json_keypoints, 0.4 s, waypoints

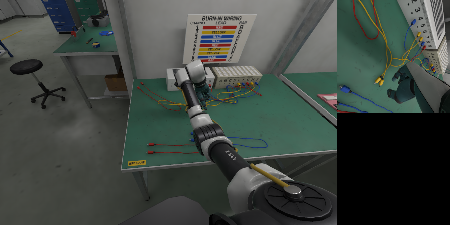R 485 -447 921, -66 -13 -74, 69 -49 -53, 13, tips 15 27 124, 15 67 125, 6 44 75, -10 40 66, -22 39 60. Base. Head -25 44. Camera 84 -33 1436, 62 -30 -72, -42 -91 2
{"arm": {"points": [564.1, -431.6, 1009.5, 473.5, -439.2, 929.4, 496.4, -455.2, 911.8], "thumb": [15.4, 27.2, 124.5], "index": [14.9, 66.9, 125.4], "middle": [6.2, 43.8, 74.5], "ring": [-9.7, 40.5, 66.2], "little": [-21.6, 39.2, 59.7]}, "base": [0.0, 0.0, 0.000], "head": [-0.437, 0.769]}

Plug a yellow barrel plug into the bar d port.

{"arm": {"points": [567.4, -435.6, 1006.1, 476.6, -442.7, 926.3, 499.4, -458.6, 908.6], "thumb": [15.5, 27.8, 124.0], "index": [15.4, 66.3, 125.0], "middle": [6.1, 43.6, 74.1], "ring": [-9.7, 40.4, 65.9], "little": [-21.2, 39.2, 59.1]}, "base": [0.0, -0.5, 0.000], "head": [-0.435, 0.769]}
